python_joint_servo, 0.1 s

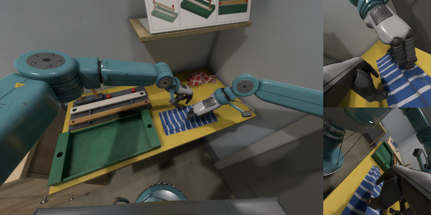R joints 85 60 -85 115 104 -52 -60, 449 -168 59, 19 6 -98, -20 98 2, 28, tips 15 17 124, 15 76 125, 7 44 74. L joints 103 4 -107 78 86 -37 13, 532 -120 58, 0 0 -100, -41 91 -1, 28, tips 15 -17 125, 15 -76 126, 6 -44 74. Torso joints 214. Base. Head -2 52. Camera 183 -3 480, 62 -2 -79, -4 -100 0
right.servo_j([1.492, 1.051, -1.489, 2.001, 1.813, -0.913, -1.056])
right.gripper.move(0.028)
right.move_thumb(0.015, 0.017, 0.124)
right.move_index(0.015, 0.076, 0.125)
right.move_middle(0.007, 0.044, 0.074)
left.servo_j([1.798, 0.063, -1.860, 1.361, 1.503, -0.651, 0.226])
left.gripper.move(0.028)
left.move_thumb(0.015, -0.017, 0.125)
left.move_index(0.015, -0.076, 0.126)
left.move_middle(0.006, -0.044, 0.074)
torso.move(0.214)
base.move(0.000, 0.000, 0.000)
head.move(-0.035, 0.908)

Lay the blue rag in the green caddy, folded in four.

right.servo_j([1.493, 1.007, -1.484, 1.976, 1.835, -0.965, -1.134])
right.gripper.move(0.027)
right.move_thumb(0.015, 0.018, 0.124)
left.servo_j([1.757, 0.027, -1.807, 1.243, 1.641, -0.695, -0.040])
left.gripper.move(0.027)
left.move_index(0.015, -0.077, 0.125)
left.move_middle(0.007, -0.044, 0.074)
head.move(-0.035, 0.906)
